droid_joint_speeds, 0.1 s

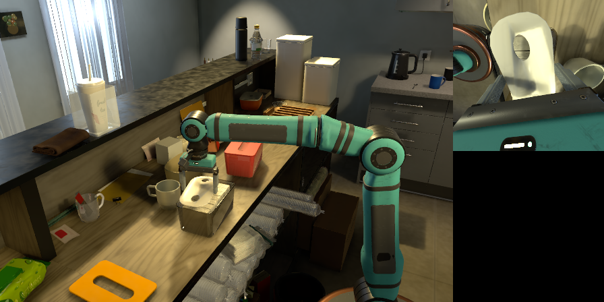R joints -10 3 87 0 89 92, 681 111 145, 0 0 -100, 99 14 0, 101. Base. Camera 210 1043 774, 33 -84 -43, -93 -36 -2

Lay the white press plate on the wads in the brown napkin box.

[0.08, -0.06, 0.08, 0.01, -0.01, 0.50, 0.14, 0.000, 0.000, 0.00]
